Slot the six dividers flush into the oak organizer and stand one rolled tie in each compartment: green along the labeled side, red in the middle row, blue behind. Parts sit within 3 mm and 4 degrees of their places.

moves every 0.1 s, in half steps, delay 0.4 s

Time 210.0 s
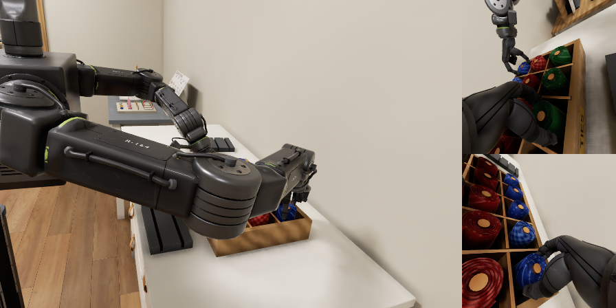C521 R549604424500600500540500592051t511505604i520570606m505569605r492536547l482535543e502549339 L498604446500600500408500540052t513499605i522435606m505434604r492465547l482465543e433545515

R500484500t500496500i500505500m501509500r500500503l500500502 L502484499t500501500i500489499m500489500r500500502l500500502e503486500
R499462498m501510500r500500502l500500501 L502460499t500501500i500488499m500488500l501500501e501470504
R498430494500502500500r500500502l500500501e504462492 L497430503500498500500t500499500i500491499m500490500r500500502l501500501e499456506
R491402486500506500500m500501500 L490404510500494500500i500501500m500499500e487444513
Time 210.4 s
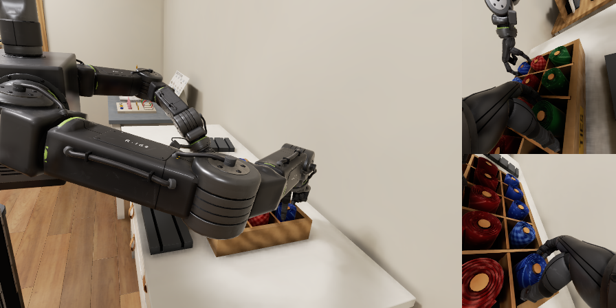C521 R549604424500600500540500592065t512500605i520578606m505576605r492534552l482534547e502549339 L498604446500600500408500540067t513505605i520425606m505425605r492466551l482467547e433545515

R481394464500510500500m500498500l500500501 L475396533500492500500m500503500r500500502l500500502
R465408435500512500500l501499502 L458408562500490500500
R454430406498512501500 L444432589500488500500i500501500r500500502
R446452386498512501500l501499501 L435454607500488500500
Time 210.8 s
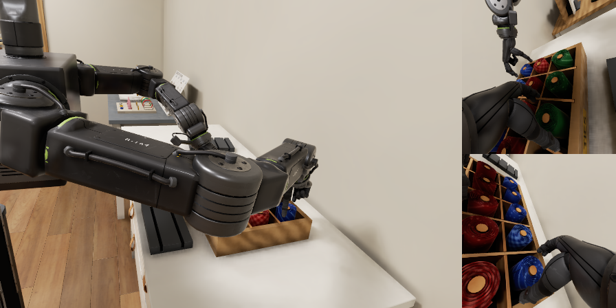C521 R549597423500600500540500591075t512496604i520583606m506585605r492534555l482534548e502545337 L498597446500600500408500539078t513504605i520413605m505414605r492466553l482467549e432539516

R442468377498512501500 L428468615501488502500
R439476374498514501500 L427476619500488503500
R438478373498514501500 L425478620500488503500
R438478373500514503500 L423480621501488502500
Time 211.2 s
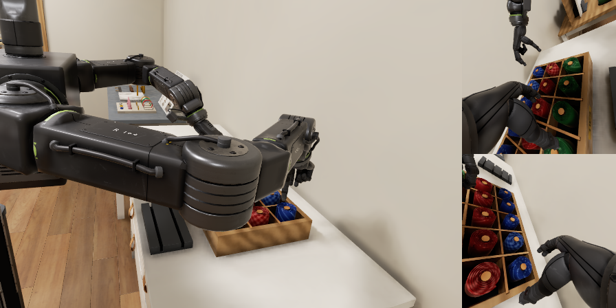C521 R544583413501600500546499589075t512496604i520583606m506583605r492534555l482533550e498538323 L492583456501600500406501534074t513504604i520417605m505417605r492466555l482467550e418533523

R439478371500512503500 L425478623500488500500
R439478371500512503500 L425478623500488500500
R439480371498512501500 L426480622501488502500
R439480374498514501500 L427480619501488502500
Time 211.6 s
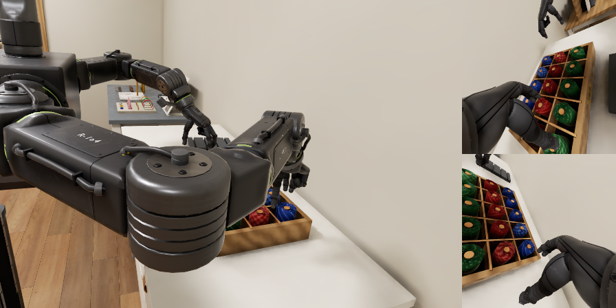C521 R535579393501600500553499585075t512496604i520583606m506583605r492534555l482533550e487537304 L480579475500600500404500527074t513504604i520417605m505417605r492466556l482467550e396534528

R444482383498512501500 L432482610501490502500
R451484398500510503500 L440484598501490502500
R465488425 L456488572
R479494455
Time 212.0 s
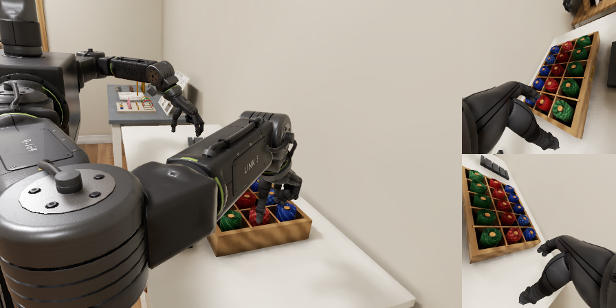C521 R527576375500600501558499581075t512496604i520583606m506583605r492534555l482533550e474536292 L470576492501600500402501522074t513504604i520417605m505417605r492466556l482467550e379535528

hold
L497498505
L498498501500500500500
R499498498 L497498500
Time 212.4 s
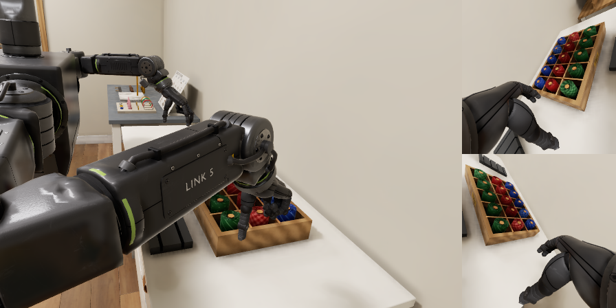C521 R518573358500600501563499578075t512496604i520583606m506583605r492534555l482533550e456535282 L460573509500600500401500516074t513504604i520417605m505417605r492466556l482467550e363536524

hold
hold
hold
hold
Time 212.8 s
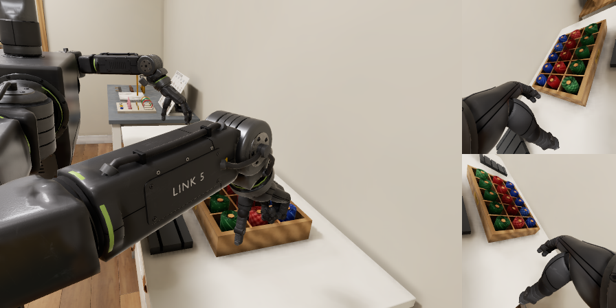C521 R518573356499600500563500578075t512496604i520583606m506583605r492534555l482533550e455535282 L459573510500600500401500516074t513504604i520417605m505417605r492466556l482467550e363536524

hold
hold
hold
hold
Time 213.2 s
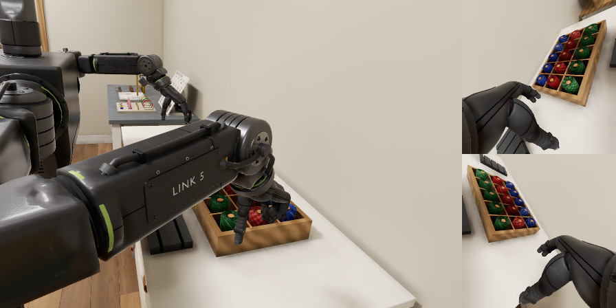C521 R518573356499600500563500578075t512496604i520583606m506583605r492534555l482533550e455535282 L459573510500600500401500516074t513504604i520417605m505417605r492466556l482467550e363536524

hold
hold
hold
hold
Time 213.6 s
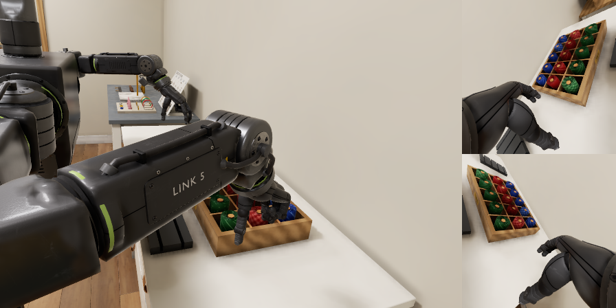C521 R518573356499600500563500578075t512496604i520583606m506583605r492534555l482533550e455535282 L459573510500600500401500516074t513504604i520417605m505417605r492466556l482467550e363536524

hold
hold
hold
hold
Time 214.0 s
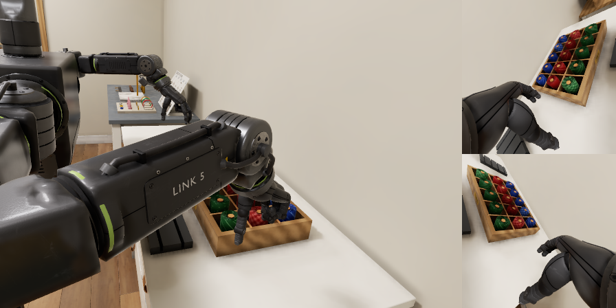C521 R518573356499600500563500578075t512496604i520583606m506583605r492534555l482533550e455535282 L459573510500600500401500516074t513504604i520417605m505417605r492466556l482467550e363536524

done
